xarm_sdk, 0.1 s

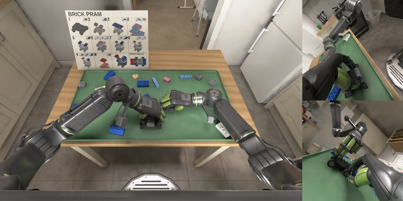R 436 -54 34, 0 69 -72, 0 72 69, 12, tips 15 33 125, 24 60 125, 6 60 125, -10 40 66, -21 39 60. L 361 0 59, -1 0 -100, -2 100 0, 45, tips 15 -17 124, 23 -76 126, 6 -76 125, -10 -40 62, -21 -39 56. Base. Head 0 55. Camera 94 0 595, 57 0 -82, 0 -100 0
right.set_servo_cartesian([435.5, -54.2, 34.0, 136.0, 0.2, -179.8])
right.set_gripper_position(103)
right.move_thumb(15.2, 33.5, 124.5)
right.move_index(23.7, 60.2, 125.5)
right.move_middle(6.3, 60.0, 125.2)
right.move_ring(-10.0, 40.3, 66.0)
right.move_little(-21.5, 39.0, 59.7)
left.set_servo_cartesian([361.0, -0.4, 59.1, -179.9, -0.4, -179.0])
left.set_gripper_position(395)
left.move_thumb(14.9, -16.6, 124.2)
left.move_index(23.2, -76.3, 125.5)
left.move_middle(6.1, -76.2, 125.2)
left.move_ring(-10.0, -40.1, 62.0)
left.move_little(-21.4, -39.2, 56.2)
base.move(0.0, 0.0, 0.0)
head.move(0.0, 55.1)

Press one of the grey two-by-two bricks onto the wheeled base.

right.set_servo_cartesian([435.2, -54.9, 30.8, 136.4, 0.2, -179.8])
right.set_gripper_position(76)
right.move_index(22.1, 53.6, 122.6)
right.move_middle(6.3, 60.2, 125.3)
right.move_ring(-10.0, 40.3, 66.2)
right.move_little(-21.1, 39.4, 59.3)
left.set_servo_cartesian([361.9, -0.6, 60.2, -179.9, -0.4, -178.9])
left.set_gripper_position(390)
left.move_thumb(15.4, -17.1, 124.2)
left.move_index(23.2, -76.4, 125.5)
left.move_middle(6.1, -75.9, 125.2)
left.move_ring(-10.0, -41.1, 65.0)
left.move_little(-20.9, -39.3, 57.7)
base.move(0.0, 0.1, 0.0)
head.move(0.1, 55.0)
